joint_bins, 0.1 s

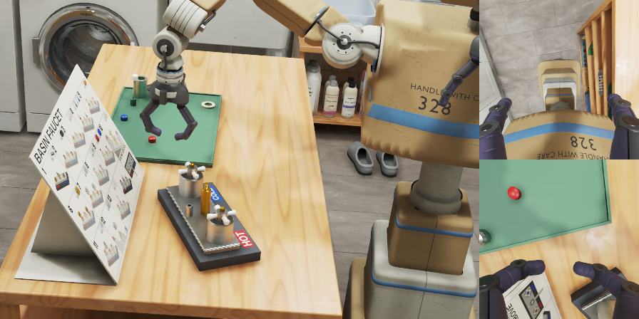R joints 31 124 -57 99 -62 26 2, 133 -657 942, 0 1 -100, 19 98 1, 33, tips 0 -25 130, 0 25 131. L joints 165 -12 -120 81 -41 77 -70, 283 -8 1186, 0 0 -100, 0 -100 0, 126, tips 0 75 146, 0 -74 147. Torso joints 466. Base. Camera 1752 -337 1810, -87 -8 -48, -13 99 8

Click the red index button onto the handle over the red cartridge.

133 130 110 121 137 131 114 67 128 128 128 128 128 128 128 128 128 128 128 128 128 255 128 128 128 128 128 128 128 128 128 128
